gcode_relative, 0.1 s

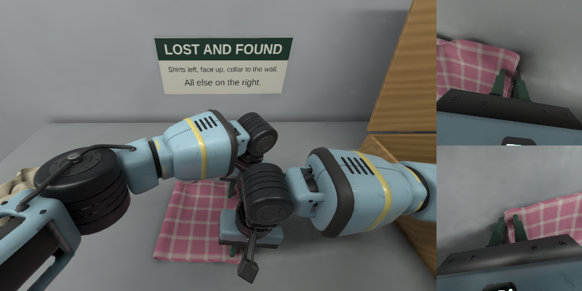R 403 -46 14, 0 13 -99, 2 99 13, 18. L 555 -48 15, 0 15 -99, -2 -99 -15, 19. Base. Head 0 40. Camera 213 -1 474, 77 0 -64, 0 -100 0

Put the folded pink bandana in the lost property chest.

T1 G91 G1 X0.9 Y1.5 Z0.3 A0.8 B0.1 C-0.2 S11.8
T2 G91 G1 X-0.2 Y1.2 Z0.3 A0.9 B-0.1 C0.1 S11.8
